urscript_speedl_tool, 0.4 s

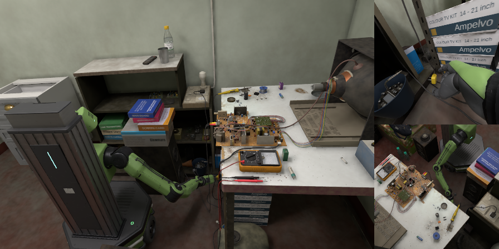R 19 1268 1230, -14 69 71, 99 7 12, 37, tips 16 44 123, 23 119 118, 5 72 110, -10 40 66. Camera 1380, -6 53 84, 99 10 0

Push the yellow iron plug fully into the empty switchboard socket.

speedl(in_tool([-0.042, 0.002, 0.041, 0.00, 0.00, 0.00]), a=5)
rq_move(130)
set_thumb([0.000, 0.000, 0.000])
set_index([0.000, 0.000, 0.000])
set_middle([-0.002, 0.038, 0.011])
set_ring([0.000, 0.000, 0.000])
